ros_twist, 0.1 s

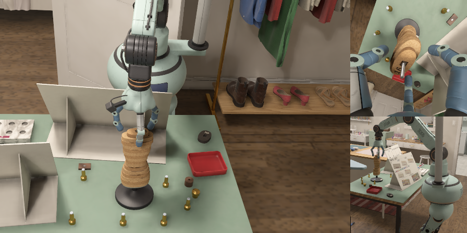R 584 -82 249, 1 0 -100, -100 -9 -1, 81, tips 0 -49 146, 42 24 146, -42 24 146. Base. Camera 1527 -155 991, -80 15 -58, 12 99 9

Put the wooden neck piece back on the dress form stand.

twist: {linear: {x: -0.006, y: 0.006, z: 0.165}, angular: {x: 0.00, y: 0.00, z: 0.00}}
gripper: {position: 0.081}
thumb: {thumb_x: 0.000, thumb_y: 0.000, thumb_z: 0.000}
index: {index_x: 0.000, index_y: 0.000, index_z: 0.000}
middle: {middle_x: 0.000, middle_y: 0.000, middle_z: 0.000}
cmd_vel: {linear: {x: 0.000, y: 0.000}, angular: {z: 0.00}}
